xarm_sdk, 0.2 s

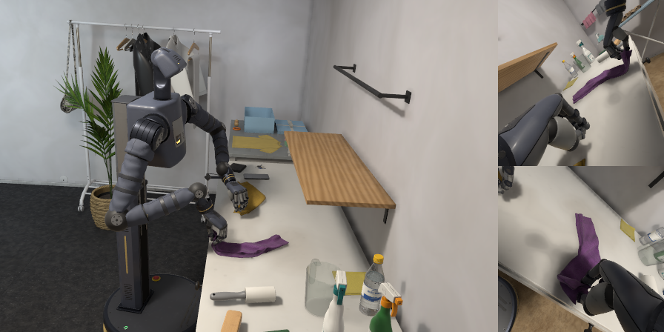R 339 -233 158, -18 -3 -98, 97 17 -18, 1, tips 12 43 122, 16 58 125, 4 59 124, -13 53 122, -28 56 109. L 381 57 158, 27 -29 -92, -62 68 -39, 0, tips 11 -42 121, 22 -46 124, 3 -51 126, -13 -51 122, -27 -53 109. Base. Camera 683 -1699 1042, -14 93 -35, 98 17 6
right.set_servo_cartesian([339.3, -233.1, 157.8, -169.6, 0.0, 100.0])
right.set_gripper_position(5)
right.move_thumb(11.8, 43.3, 121.5)
right.move_index(16.5, 58.4, 125.1)
right.move_middle(4.1, 59.3, 124.5)
right.move_ring(-12.6, 53.3, 121.6)
right.move_little(-27.9, 55.6, 109.3)
left.set_servo_cartesian([381.4, 56.8, 157.8, -156.8, 0.0, -137.6])
left.set_gripper_position(0)
left.move_thumb(11.3, -42.1, 121.0)
left.move_index(22.3, -46.1, 124.2)
left.move_middle(3.4, -50.6, 125.6)
left.move_ring(-12.7, -50.9, 121.9)
left.move_little(-27.4, -53.1, 109.5)
base.move(0.0, 0.0, 0.0)

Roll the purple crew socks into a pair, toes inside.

right.set_servo_cartesian([345.1, -231.3, 155.9, -160.7, 0.3, 100.0])
right.set_gripper_position(0)
right.move_thumb(20.0, 74.6, 103.6)
right.move_index(20.0, 36.0, 115.3)
right.move_middle(4.7, 48.4, 119.8)
right.move_ring(-12.6, 53.2, 121.6)
right.move_little(-27.8, 55.6, 109.3)
left.set_servo_cartesian([381.3, 57.1, 157.6, -156.8, 0.0, -137.6])
left.move_thumb(11.5, -41.8, 121.7)
left.move_index(22.8, -49.3, 125.3)
left.move_middle(3.6, -49.0, 124.7)
left.move_ring(-12.7, -51.0, 121.9)
